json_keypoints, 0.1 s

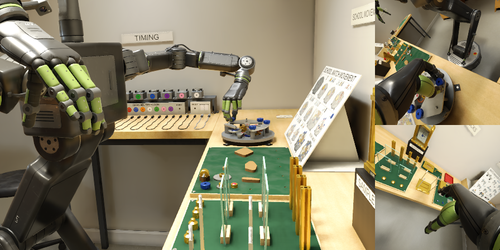R 349 -456 255, 0 0 -100, 100 0 0, 96, tips 15 -12 123, 21 106 124, 4 106 125, -13 107 122, -28 104 102. L 349 495 68, 0 -1 -100, 29 96 -1, 17, tips 14 -30 125, 24 -62 126, 7 -63 125, -10 -43 56, -22 -42 51. Base. Camera 684 -835 344, -36 91 -21, 93 35 -5
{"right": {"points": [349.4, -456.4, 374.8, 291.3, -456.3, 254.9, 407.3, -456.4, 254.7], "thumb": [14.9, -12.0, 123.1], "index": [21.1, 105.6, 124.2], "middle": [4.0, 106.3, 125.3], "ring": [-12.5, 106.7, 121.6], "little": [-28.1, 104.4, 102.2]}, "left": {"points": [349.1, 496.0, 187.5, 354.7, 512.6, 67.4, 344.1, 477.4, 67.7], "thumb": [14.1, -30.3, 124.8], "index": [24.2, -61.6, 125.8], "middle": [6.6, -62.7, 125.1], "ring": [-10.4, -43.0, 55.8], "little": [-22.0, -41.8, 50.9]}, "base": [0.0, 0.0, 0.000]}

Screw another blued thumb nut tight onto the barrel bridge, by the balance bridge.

{"right": {"points": [349.6, -456.6, 374.6, 291.5, -456.5, 254.7, 407.5, -456.5, 254.6]}, "left": {"points": [349.2, 495.2, 187.6, 352.3, 513.1, 67.5, 346.9, 475.4, 67.7], "thumb": [15.2, -28.9, 124.8], "index": [24.3, -63.6, 125.7], "middle": [5.6, -64.2, 125.1], "ring": [-10.1, -42.4, 55.8], "little": [-21.4, -41.3, 51.2]}, "base": [0.0, 0.1, 0.000]}
